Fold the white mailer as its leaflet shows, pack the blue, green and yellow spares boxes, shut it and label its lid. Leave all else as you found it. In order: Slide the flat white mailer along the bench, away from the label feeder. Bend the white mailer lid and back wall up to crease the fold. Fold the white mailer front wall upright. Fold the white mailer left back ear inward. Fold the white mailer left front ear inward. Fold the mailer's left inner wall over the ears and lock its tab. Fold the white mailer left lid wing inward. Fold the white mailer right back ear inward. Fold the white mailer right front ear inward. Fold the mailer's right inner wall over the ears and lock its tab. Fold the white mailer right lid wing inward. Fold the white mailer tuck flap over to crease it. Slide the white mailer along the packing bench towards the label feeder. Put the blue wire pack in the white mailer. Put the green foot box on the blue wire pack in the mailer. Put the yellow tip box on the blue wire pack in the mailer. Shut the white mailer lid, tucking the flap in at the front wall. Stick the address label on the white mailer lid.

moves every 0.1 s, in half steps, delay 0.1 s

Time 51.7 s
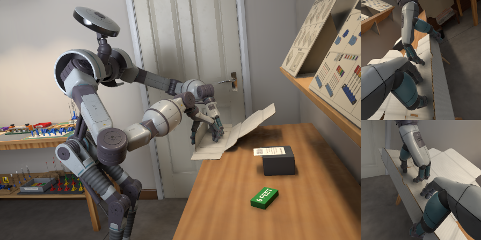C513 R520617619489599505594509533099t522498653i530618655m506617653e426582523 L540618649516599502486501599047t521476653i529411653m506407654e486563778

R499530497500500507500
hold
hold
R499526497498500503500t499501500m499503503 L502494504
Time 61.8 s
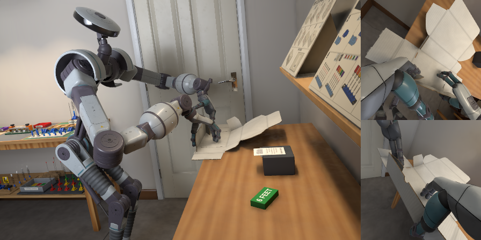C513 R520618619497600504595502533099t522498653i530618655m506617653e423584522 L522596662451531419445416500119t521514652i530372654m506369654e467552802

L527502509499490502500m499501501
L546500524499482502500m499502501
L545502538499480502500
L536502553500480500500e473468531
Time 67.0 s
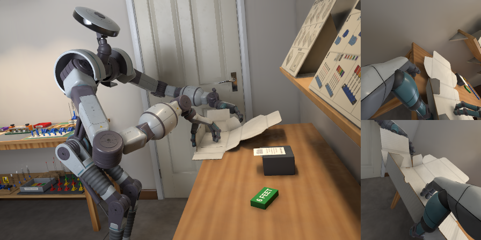C513 R520619619498600504595500533099t522498653i530618655m506617653e422584522 L568608687473531409405475520119t521514652i530370653m506369655e461565799

L551508448497498526500
L540506451497502526500t502498500
L527508449493508528500
L518508446490512529500t502499500
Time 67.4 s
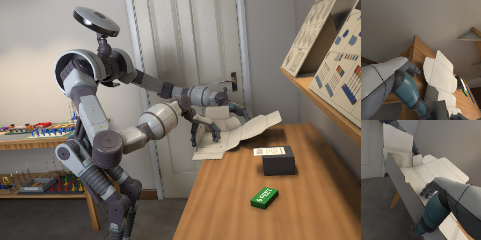C513 R520619619498600504595500533099t522498653i530618655m506617653e422584522 L575608677465521409412458524119t522513652i530370653m506369655e472569788

L504508442486516529500e543520442
L490502446484520523500
L476496454485520514500
L460492465489516507500
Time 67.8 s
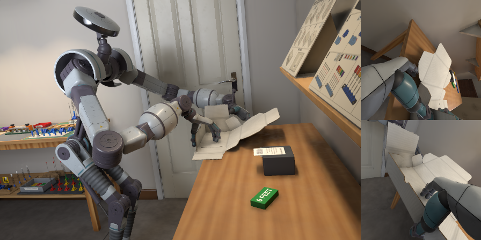C513 R520619619498600504595500533099t522498653i530618655m506617653e422584522 L573607666451505413424449540119t523512652i530370653m506369655e479573778

L442490480493508508500t501500499
L431490492501502505500t500500499
L428492500510496499500t500500499i500501500e459470566
L436490502514492487500t501498501e462458570
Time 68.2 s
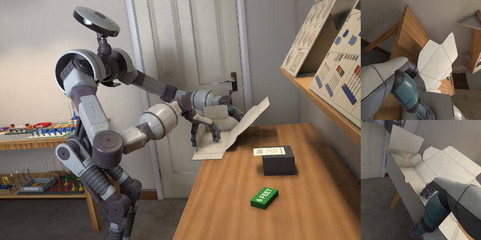C513 R520619619498600504595500533099t521498653i530618655m506617653e422584522 L560605664449504414426447541119t523512651i530369653m506369655e473572785

L449492500514492476500t500497501
L460494498515494467500i500503501
L468494495515496462500t498498500
L472496493513496461500m500502500
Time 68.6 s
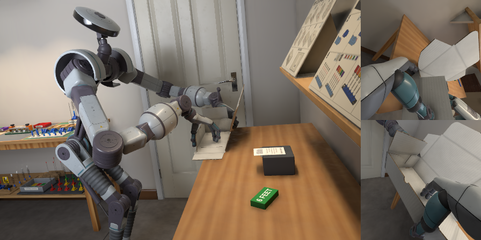C513 R520619619498600504594500533099t521498653i530618655m507616653e422584522 L551603664456522413415459532119t525510652i529369653m506368655e466564796

L477506491509496461500t497499500i501504501
L483512493505498464500t496499500
L490516494501500466500i502505502
L494518494501502470500t492497500i502508503
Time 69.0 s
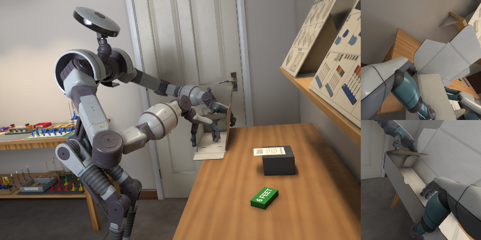C513 R520619619498600504594500533098t521498653i530618655m507616653e422584522 L548605665465535413407478529119t530511652i528371653m506370655e462563800

L497514494500502479500t488497500i503509503
Lt485498500i503507502
Lt483497500
Lt482497500i501503501
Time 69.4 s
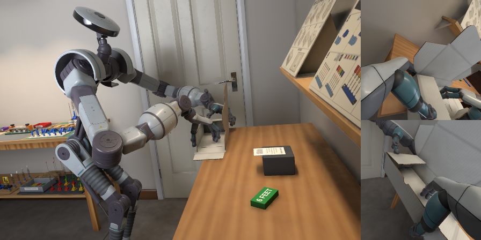C513 R520619619498600504594500533098t521498653i530618655m507616652e422584522 L547605664466536413406484530116t531510652i531378655m506370655e461565799

L499514495t481497499i500504501
Lt479497499
Lt478497498i500502500
Lt478497498i500502500
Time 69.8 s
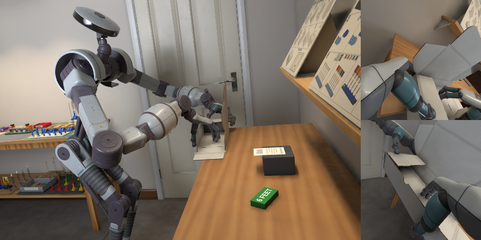C513 R520619619498600504594500533098t521498653i530618655m507616652e422584522 L547604664466536413406484530114t528509652i531379656m506370655e461564800

Lt477497498i500501500
Li499501500
Lt477497498
Lt476497497i499502501
Lt475497497i500503501
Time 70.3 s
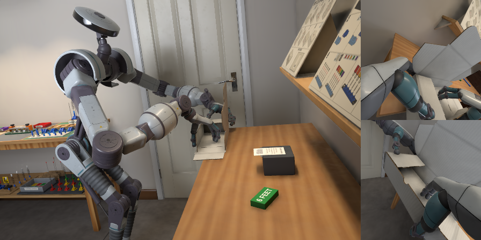C513 R520619619498600504594500533098t521498653i530618655m507616652e422584522 L547604664466536413406483530113t526508653i530379655m506370655e461564800

Li500504501
Lt475496497i500504501
Lt475496497
Li500502500
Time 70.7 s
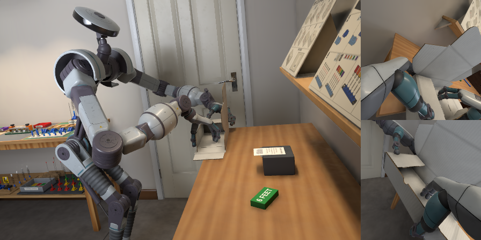C513 R520619619498600504594500533098t521498653i530618655m507616652e422584522 L547604664466536413406483529113t525508653i529380656m506370655e461564800

Lt476496497i500502500
hold
Lt477496497i500501500
Lt478497497
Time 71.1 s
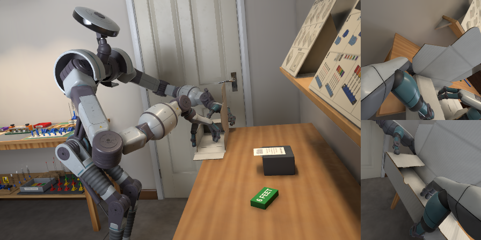C513 R520619619498600504594500533098t521498653i530618655m507616652e422584522 L547604664466537413406483529113t525508653i530380656m506370655e461563800

Lt479497498
Lt479497498i500502501
Lt480497498i500503501
Lt481498498
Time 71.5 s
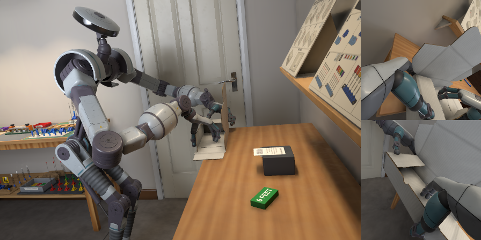C513 R520619619498600504594500533098t521498653i530618655m507616652e422584522 L547604664466537413406483529113t526508653i530380656m506370655e461564800

hold
hold
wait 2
Li500502500
Lt481497498
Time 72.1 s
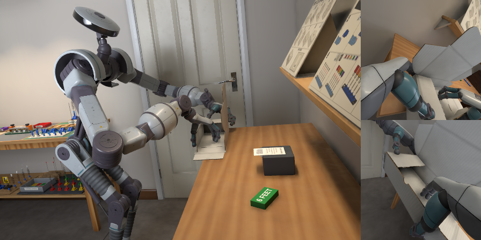C513 R520619619498600504594500533098t521498653i530618655m507616652e422584522 L547604664466537413406483530113t527508653i530381656m506370655e461564800

L499520497500500493500t485493501i500503501m500501500
L494520499500496493500t492491501i500497500m500504500
L487518499501490494500t494489501i500496499m500508500
L487518502504484493500t493488500i500496499m500510500e493464524
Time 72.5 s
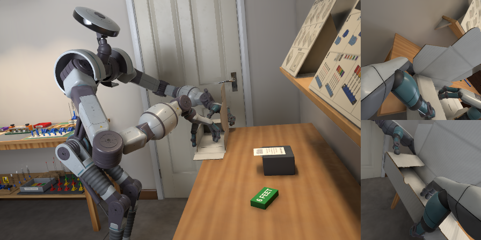C513 R520619619498600504594501533098t521498653i530618655m507616653e422584522 L546604665468537413405483527109t529504654i530376655m506374655e460562801

L494516506507478492500t492488500i500498500m500511500
L501514510506478494500t491488500m499500500
L499514509506480494500t491486500m500499500e497470517
L501514510506480497500t491485500i499500500
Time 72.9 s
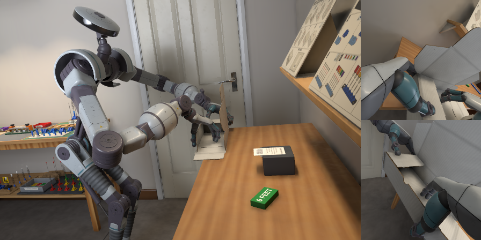C513 R520619619498600504594501533098t521498653i530618655m507616652e422584522 L545605665479540411403483515108t531501653i530371654m506374654e461553805

L503514511507478495500t490484500
L508512514507476495500t490483500m499501500
L506512513513476494500t490481500i501501500
L502510513519480495500t490491500i501502501m500502500
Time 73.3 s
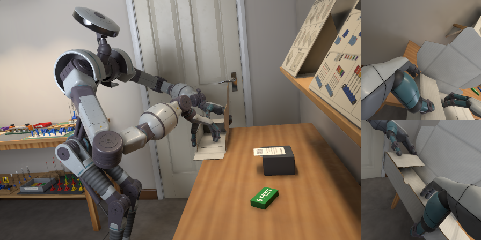C513 R520619619498600504594501533098t521498653i530618655m507616653e422584522 L545604668492544411401483501102t532494653i529371654m506373654e454559806

Ri500501500 L498508511526486494500t490484500i500507502m500507501
L497508505529494494500i500505501
L497504501528498495500m500505500
L497506501530502496500t492489499i501502500m500503500
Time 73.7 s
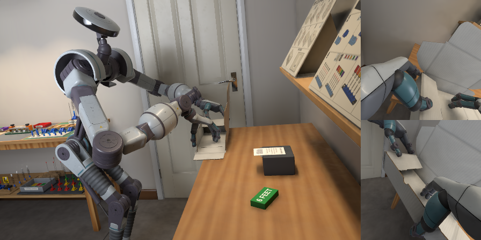C513 R520619619498600504594501533099t521498653i530619655m507616653e422584522 L543604669498559419401486492086t530486654i529379656m506379655e452562806

L498506499529502498500t492489499i501501500
L498506499528502500500t492490499i501502500m500502500
L498506499528502500500t492491499e527494486
L501506498528502500500t492491499i501502500
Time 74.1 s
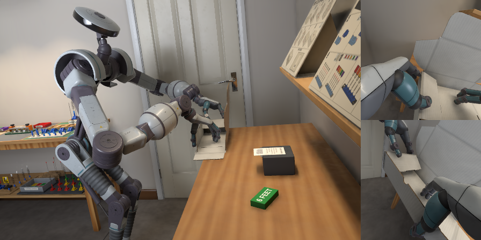C513 R520619619498600504594500533099t521498653i530619655m507616653e422584522 L541604669498573431401488489078t531480653i529382657m506382655e456562804

L501506498527502502500t492491499m500501500
L501506498526500503500t492491499i501501500
L501506498526500503500t492491499i501502500m500502500
L503506499526500503500t492491498i501502499m500503500
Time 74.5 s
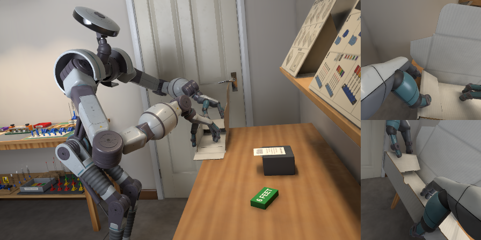C513 R520619619498600504594500533099t521498653i530619655m507616653e422584522 L540603669498583444402488486071t531476653i529385657m506383655e462563800

L503506499524500502500t492490498i501502499
L503506499524500502500t492490498i501504499m500503500
L504506498524498502500t492488498i500506500m500504500
L505506499524496502500t493488498i500507500m500505500
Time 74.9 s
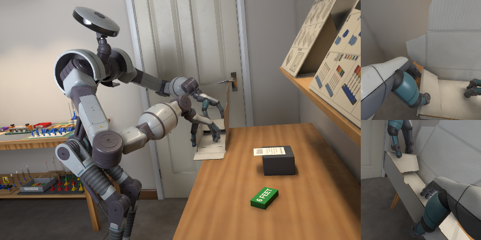C513 R520619619498600504594500533099t521498653i530619655m507616653e422584522 L539603669497590457402488483064t530472652i529387656m506387655e468565794

L504506500523498504500t493487498i500508500m500505500
L503506502521498503500t494486497i501508500m500504500
L506506501517500503500t494487497i501508500m500504500
Lt494487496i501509499m500505499
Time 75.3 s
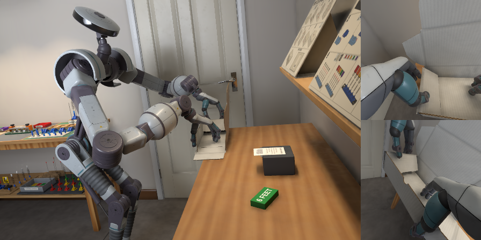C513 R520619619498600504594500533099t521498653i530619655m507616653e422584522 L538603669496595468403489479053t530466652i529393656m506392655e474566788

Li500509499m500505499
Lt494488497i500510499m500505499
L507508504t494488497i501510499m500505500
L508508502503498499500t494489497i501511499m500505500
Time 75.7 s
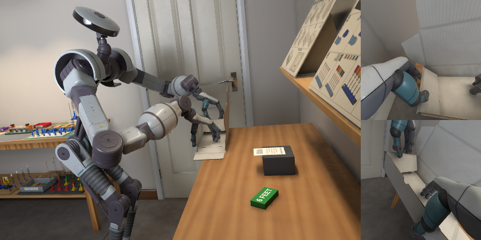C513 R520619619498600504594500533099t521498653i530619655m507616653e422584522 L538603669496595470403489479045t530464651i528398655m506399654e474566788

L508508498504490500500t493494498i501508499e512504486
L510508494506482501500t492500500i501504500m500501500
L509510492511476497500t493505501i501500500m500498500
L507514488515474490500t494507501i501498500
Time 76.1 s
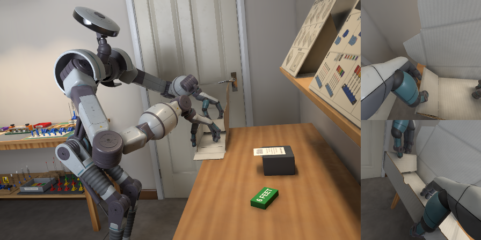C513 R520619619498600504594501533099t521498653i530619655m507616653e422584522 L539603668499596472406490468044t527466652i529402655m506401654e477568783

L505518487519476483500t495494500i501495500m500497500
L504520489520480477500t496493500
L504520489521482473500t497502500i500496500m500498500
L506522490522482471500t498510500m500498501
